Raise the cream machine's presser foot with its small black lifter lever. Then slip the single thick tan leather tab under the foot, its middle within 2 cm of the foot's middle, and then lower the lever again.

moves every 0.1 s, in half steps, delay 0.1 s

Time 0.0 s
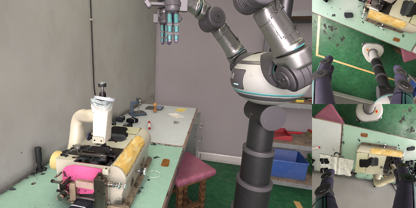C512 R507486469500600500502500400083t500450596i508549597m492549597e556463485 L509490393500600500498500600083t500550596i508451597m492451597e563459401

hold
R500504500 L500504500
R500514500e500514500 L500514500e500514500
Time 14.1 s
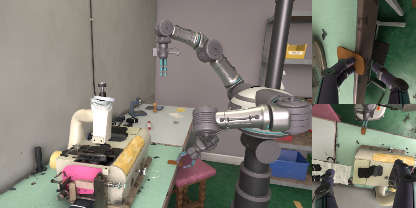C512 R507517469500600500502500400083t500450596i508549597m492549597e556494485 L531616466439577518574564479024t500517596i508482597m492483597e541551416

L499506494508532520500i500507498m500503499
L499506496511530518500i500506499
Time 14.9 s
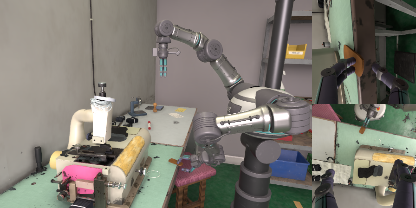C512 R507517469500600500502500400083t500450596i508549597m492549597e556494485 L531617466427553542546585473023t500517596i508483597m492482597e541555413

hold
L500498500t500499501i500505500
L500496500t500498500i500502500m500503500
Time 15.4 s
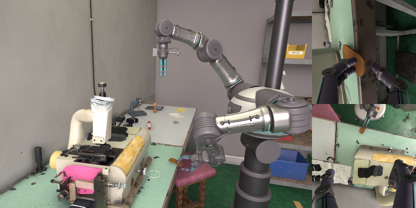C512 R507517469500600500502500400083t500450596i508549597m492549597e556494485 L531616466427553542546585473021t500517596i508484597m492483597e541555413

L500492502t500495500i500505500m500505500
L498494502m500504500e499500496
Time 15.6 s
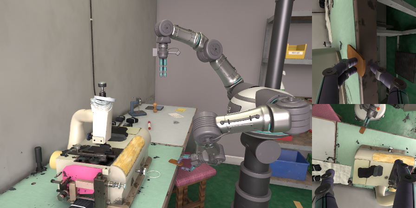C512 R507517469500600500502500400083t500450596i508549597m492549597e556494485 L531616466427553542546585473017t500514596i508486596m492486596e541554413

L498496502t500495500i500505500m500505500e499502494
L500496500t500495500i500505500m500505500
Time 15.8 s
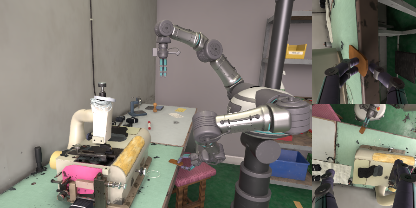C512 R507517469500600500502500400083t500450596i508549597m492549597e556494485 L531615466427553542546585473012t500512596i508488597m492488597e541554413

Lt500495500i500505500m500505500
L500496500t500495500i500505500m500505500
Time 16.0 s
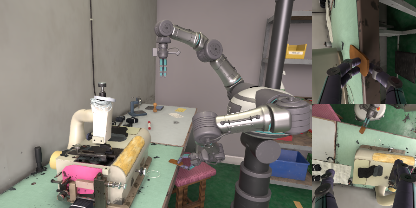C512 R507517469500600500502500400083t500450596i508549597m492549597e556494485 L530615466427553542546585473007t500509596i508491597m492490597e541554412

L502480500t500495500i500505500m500505500
L504460499t500494500i500506500m500506500
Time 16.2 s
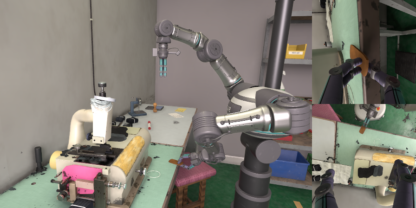C512 R507517469500600500502500400083t500450596i508549597m492549597e556494485 L530614466427553542546585473004t500507596i508492597m492492597e541554412

L504442493t500494499i500507499m500507499
L499430484502498502500t500492499i500508499m500508499
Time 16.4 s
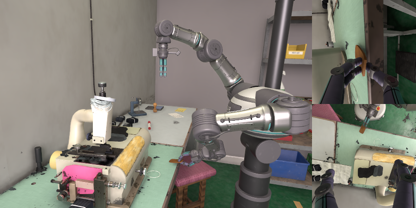C512 R507517469500600500502500400083t500450596i508549597m492549597e556494485 L531609466427553542546585473002t500506597i508493598m492493598e539548411

L489428463502492502500t500497498i500510498m500509498
L476430444501486504500t500491496i500509496m500508497
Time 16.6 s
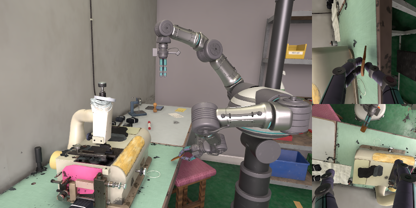C512 R507517469500600500502500400083t500450596i508549597m492549597e556494485 L531603464426553542546585474001t500507598i508493599m492494599e539545410

L469432433501484504500t500489495i500510496m500509496e495448432
L466436428503484505500e502448427
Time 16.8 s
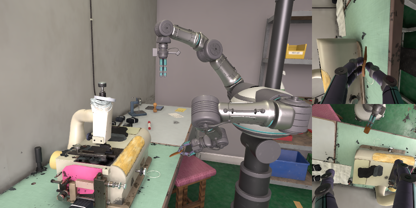C512 R507517469500600500502500400083t500450596i508549597m492549597e556494485 L528595458423551539546586476001t500508598i508495599m492496599e538538405

L460440425503484507500e509448422
L454444423501484506500
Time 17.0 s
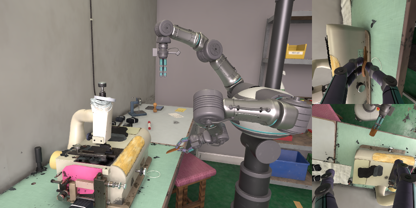C512 R507517469500600500502500400083t500450596i508549597m492549597e556494485 L524588450420550535546587480000t500507598i508495599m492496599e538533396

L447452426501484504500
L439460427502486502500
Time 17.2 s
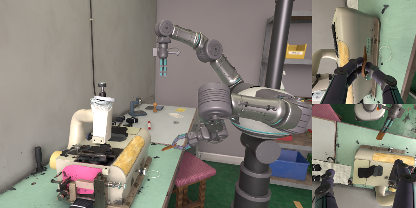C512 R507517469500600500502500400083t500450596i508549597m492549597e556494485 L519582442417548530545588483000t500507598i508495599m492496599e540527387

L433466429501488504500
L428472431501490504500
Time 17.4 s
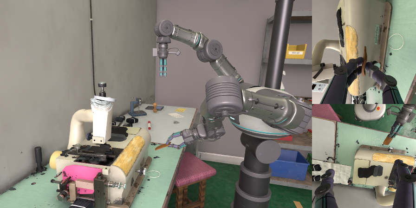C512 R507517469500600500502500400083t500450596i508549597m492549597e556494485 L513577434415547526545588486000t500507598i508495599m492496599e543522379

L424478434500492502500
L421482435500492502500
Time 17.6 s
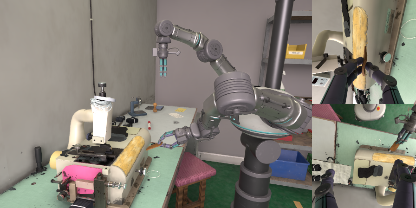C512 R507517469500600500502500400083t500450596i508549597m492549597e556494485 L505574426414545523544589488000t500507598i508495599m492496599e547520373

L426490442502492502500e514508472
L436500451502494502500
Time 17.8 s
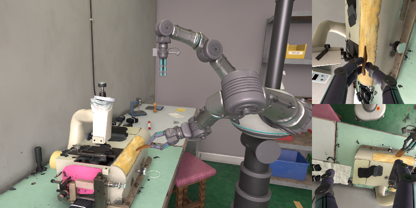C512 R507517469500600500502500400083t500450596i508549597m492549597e556494485 L494572417413544519543590490000t500507598i508495599m492496599e550520367

L459518469
L480532490
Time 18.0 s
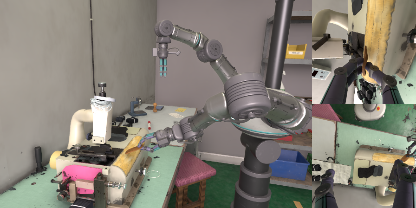C512 R507517469500600500502500400083t500450596i508549597m492549597e556494485 L489572413412544518543590491000t500507598i508495599m492496599e550521367

L490534498
L496528501
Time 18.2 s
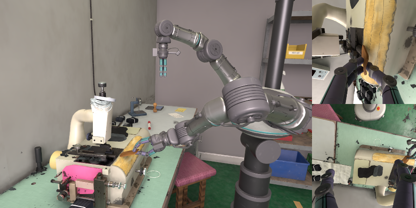C512 R507517469500600500502500400083t500450596i508549597m492549597e556494485 L486575412412544518543590491000t500507598i508495599m492496599e549523367

L500516502
hold
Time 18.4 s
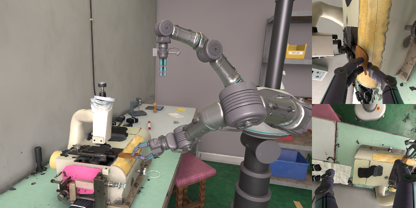C512 R507517469500600500502500400083t500450596i508549597m492549597e556494485 L486579411412544518543590491000t500507598i508494599m492496599e548526367

hold
L500500500
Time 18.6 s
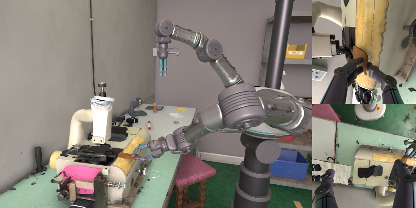C512 R507517469500600500502500400083t500450596i508549597m492549597e556494485 L486579412412544518543590491000t500507598i508494599m492495599e548526367

hold
L496500501500504500500
L490500500500510500500
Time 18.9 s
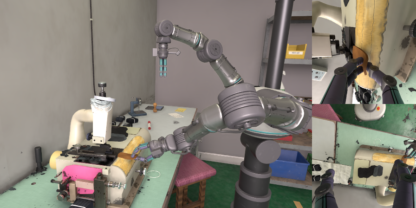C512 R507517469500600500502500400083t500450596i508549597m492549597e556494485 L485579412412544518543590491000t500507598i508494599m492495599e548526367

L484498499500514498500
L480498498498514498500
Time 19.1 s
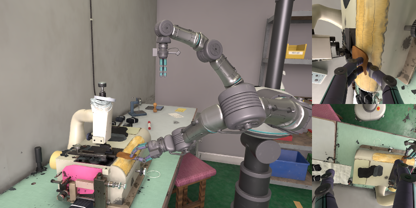C512 R507517469500600500502500400083t500450596i508549597m492549597e556494485 L484579412413544522542590489001t500507598i508494599m492495599e548527367

L480498500499510496500
L479496504497506493500
